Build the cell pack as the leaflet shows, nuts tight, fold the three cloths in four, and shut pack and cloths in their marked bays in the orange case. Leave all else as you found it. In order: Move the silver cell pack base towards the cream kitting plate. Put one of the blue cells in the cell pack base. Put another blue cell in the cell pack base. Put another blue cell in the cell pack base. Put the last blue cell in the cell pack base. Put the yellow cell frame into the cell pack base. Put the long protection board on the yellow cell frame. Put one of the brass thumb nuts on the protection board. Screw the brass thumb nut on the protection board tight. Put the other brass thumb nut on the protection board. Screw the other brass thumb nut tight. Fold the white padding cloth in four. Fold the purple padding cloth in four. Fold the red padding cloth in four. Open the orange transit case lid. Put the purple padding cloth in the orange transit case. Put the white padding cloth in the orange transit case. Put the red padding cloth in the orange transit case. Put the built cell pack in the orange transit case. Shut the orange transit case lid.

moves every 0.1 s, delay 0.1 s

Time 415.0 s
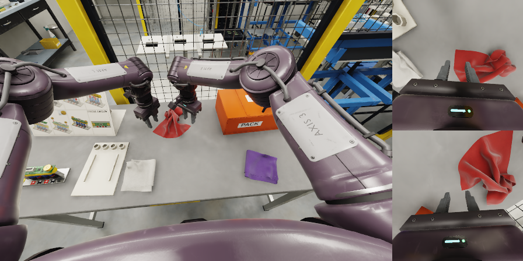C553 R494639371500600499421501561037e539542312 L450641366500600499548500588036e424541300 E494553

R492504508501496501500e472526489
R497500503501498501500
hold
L501499499
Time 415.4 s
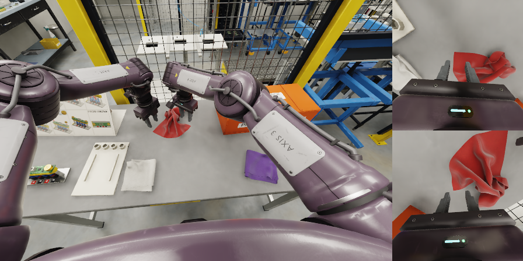C553 R491641376500600500417500556037e527552309 L450641368501600500549500587036e426543302 E494553

hold
hold
hold
R503499496
R505498495 L501499497
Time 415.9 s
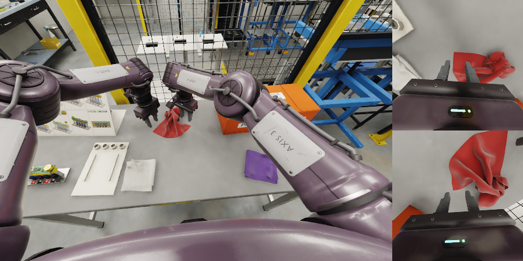C553 R491641376500600500418500557037e527552309 L450641368500600500549500587036e426543301 E494553

R505498495
hold
hold
R502502497 L501502498
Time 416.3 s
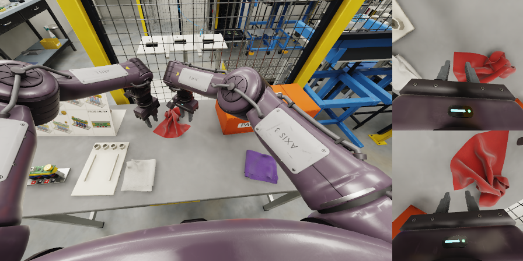C553 R491641375500600500418500557037e529550309 L450641368500600500549500587036e426543301 E494553

R502506497500499500500 L501506498
R503512497 L501512498
R503517498500499500500 L501517499501501500500
R503520497500498500500 L501520499
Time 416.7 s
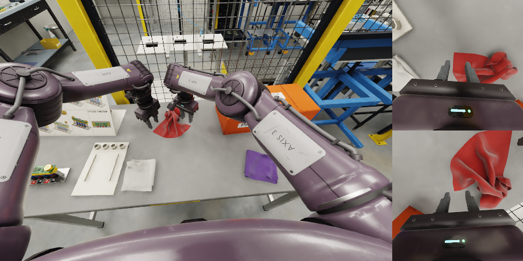C553 R492644376500600500417500556037e528553309 L450644368501600500549500587036e426545302 E494553

R502520497 L501520499500501501500
R503513497e494519494 L501518498e511522503
R502504496e495510497 L502514498e508518502
Re498505498 L500507497
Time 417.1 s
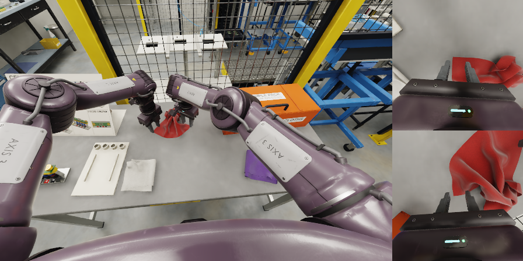C553 R492653375500600500416500554037e525561307 L450654368500600500551500586036e429553302 E494553

hold
hold
R503499496
hold
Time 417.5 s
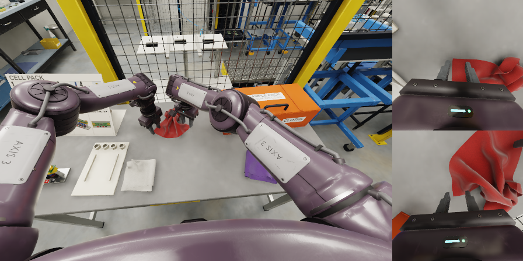C553 R492653376500600500416500554037e525561307 L450656368500600500551500586036e429553303 E494553

hold
R503498497500500501495 L501499498500500500496
hold
hold
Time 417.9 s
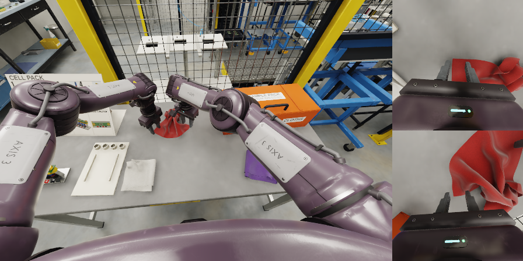C553 R492653375500600500416500554037e526561307 L450656368500600500551500586036e429553303 E494553

R502499496
L500499498
hold
R502499496500500500496 L500499498500500500496
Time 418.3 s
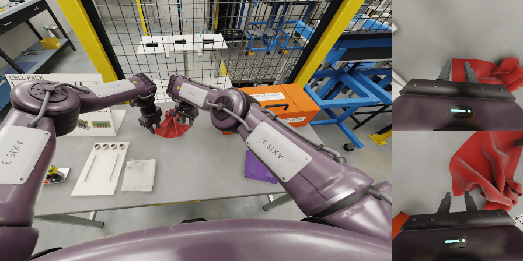C553 R492653375500600500416500554032e526561307 L450656368500600500551500586032e429553303 E494553

hold
hold
R503498497
R503498497501500500496 L501499498500500500496
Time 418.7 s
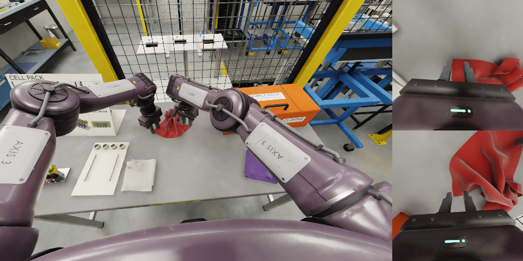C553 R492653375500600499416500554028e525561307 L450656368500600500551500586028e429553303 E494553

hold
R502499496500500500496 L501499498500500500496
R502499496
R502499496500500500496 L501499498501500500496
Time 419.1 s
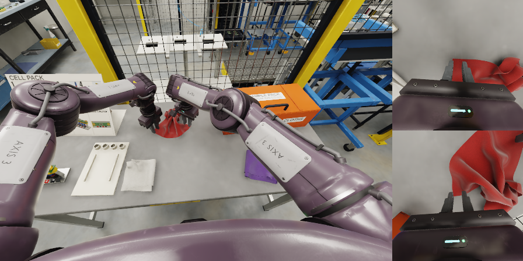C553 R492653375500600500416500554020e525561307 L450656368500600500551500586020e429553303 E494553

R503498497
L500499498500500500500
hold
hold
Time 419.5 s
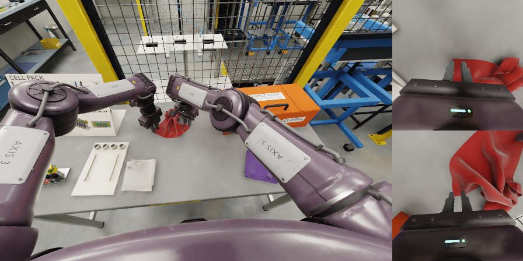C553 R492653376500600500416500554016e525561307 L450656368500600500551500586016e428553302 E494553

hold
R502499496500500500496 L501499498500500500496
hold
hold
hold
